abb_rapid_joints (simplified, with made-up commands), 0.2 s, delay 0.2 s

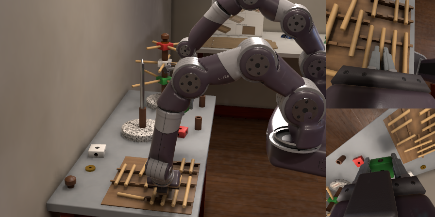R joints -12 31 19 90 0 40 -163, 479 -101 188, 0 0 -100, 10 100 0, 57. L joints 19 49 47 75 77 46 13, 433 153 19, 18 -68 -71, -97 -26 0, 11. Torso joints 729. Base. Camera -26 1217 763, 38 -84 -38, -91 -41 1
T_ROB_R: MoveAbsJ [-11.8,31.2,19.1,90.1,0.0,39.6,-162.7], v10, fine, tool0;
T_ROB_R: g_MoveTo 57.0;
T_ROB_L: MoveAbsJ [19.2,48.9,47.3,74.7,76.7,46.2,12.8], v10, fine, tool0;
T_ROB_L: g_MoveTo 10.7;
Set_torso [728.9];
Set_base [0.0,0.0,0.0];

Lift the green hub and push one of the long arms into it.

T_ROB_R: MoveAbsJ [-11.8,31.2,19.1,90.1,0.0,39.5,-162.7], v10, fine, tool0;
T_ROB_R: g_MoveTo 47.0;
T_ROB_L: MoveAbsJ [19.1,45.8,47.3,77.2,76.1,46.4,13.7], v80, fine, tool0;
T_ROB_L: g_MoveTo 0.3;
